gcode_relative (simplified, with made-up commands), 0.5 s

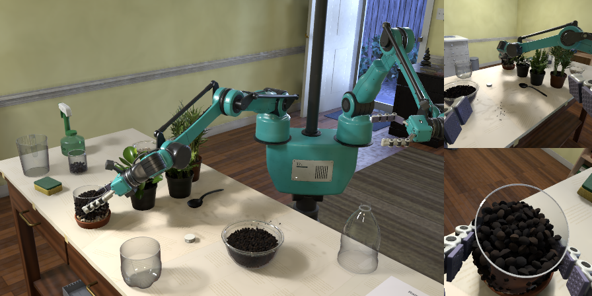R 671 -795 83, -3 -83 -56, -100 3 1, 89. L 553 118 322, 4 -100 -7, -96 -6 26, 116. Camera 1992 -285 833, -92 -6 -38, -7 100 1

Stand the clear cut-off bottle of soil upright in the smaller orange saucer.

T1 G91 G1 X41.3 Y64.4 Z-0.1 A0.1 B-0.1 C4.0 S80.0
T2 G91 G1 X0.3 Y1.2 Z-0.1
